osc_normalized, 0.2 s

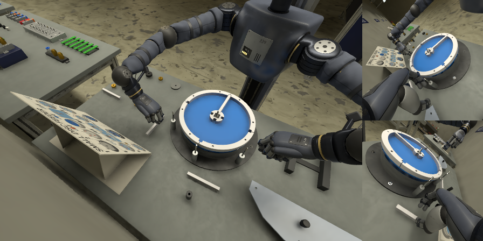R 625 -74 65, -1 0 -100, -35 94 0, 23, tips 15 28 124, 24 66 126, 6 66 125, -10 40 66, -22 39 59. L 441 350 172, 0 0 -100, -26 97 0, 32, tips 15 -23 124, 24 -70 125, 6 -70 125, -10 -40 66, -22 -40 59. Base. Camera 812 346 641, -38 -47 -80, -79 61 1

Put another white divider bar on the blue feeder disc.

[0.000, -0.001, -0.050, 0.000, 0.000, 0.000, 0.51, 0.000, 0.000, 0.000, 0.000, 0.000, 0.000, 0.000, 0.000, 0.000, 0.000, 0.000, 0.000, 0.000, 0.000, 0.000, 0.000, 0.000, 0.000, 0.000, 0.000, 0.000, 0.34, 0.000, 0.000, 0.000, 0.000, 0.000, 0.000, 0.000, 0.000, 0.000, 0.000, 0.000, 0.000, 0.000, 0.000, 0.000, 0.000, 0.000, 0.000]
